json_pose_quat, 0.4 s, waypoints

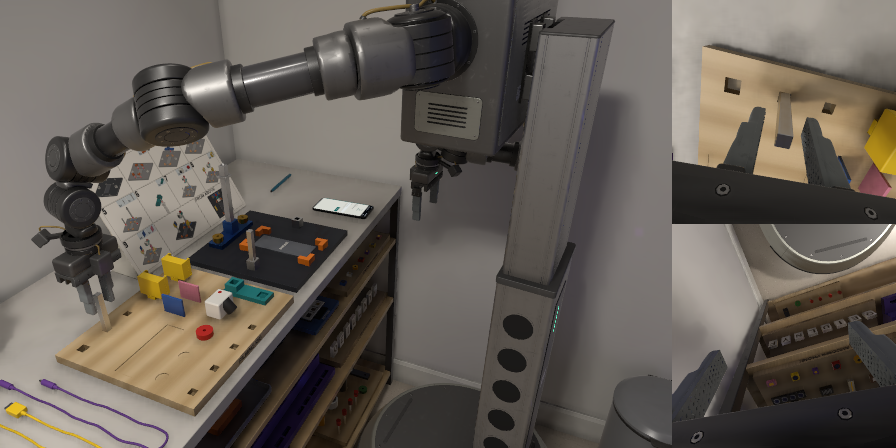R 226 -222 26, 0 0 -100, 0 100 0, 110. L 572 562 87, 0 1 -100, 12 -99 -1, 34. Base. Camera -258 1043 703, 46 -75 -48, -86 -51 -2
{"right": {"position": [0.226, -0.222, 0.026], "rotation": [0.000, 0.000, -1.000, 0.000], "gripper": 0.110}, "left": {"position": [0.572, 0.562, 0.087], "rotation": [0.003, -0.998, -0.059, 0.001], "gripper": 0.034}, "base": [0.000, 0.000, 0.000]}

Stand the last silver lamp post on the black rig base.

{"left": {"position": [0.572, 0.562, 0.086], "gripper": 0.000}}
